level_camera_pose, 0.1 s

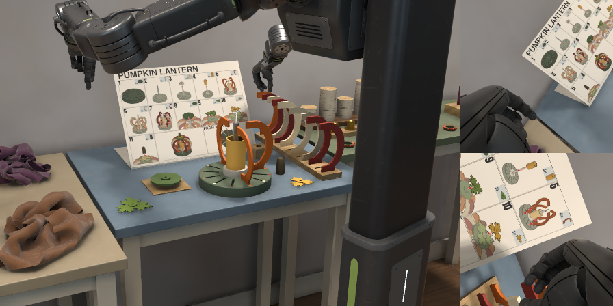R 122 472 1870, 26 94 22, -68 1 73, 14, tips 13 26 105, 20 52 105, 5 52 105, -8 34 55, -18 32 50. L -344 361 1476, 0 100 0, 10 0 -100, 45, tips 13 0 104, 13 -79 105, 6 -37 62, -8 -34 55, -18 -32 50. Base. Camera 1472, 0 35 94, 100 -1 0
R530618718526594522432501573014t500500500i500500500m500500500r500500500l500500500 L414590619500600500510500400045t500500500i500500500m500500500r500500500l500500500 B500500500

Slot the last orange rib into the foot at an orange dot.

R533618733529594518449500586013t500501499r500500499l501500499 L414590619500600500510500400046l500500499
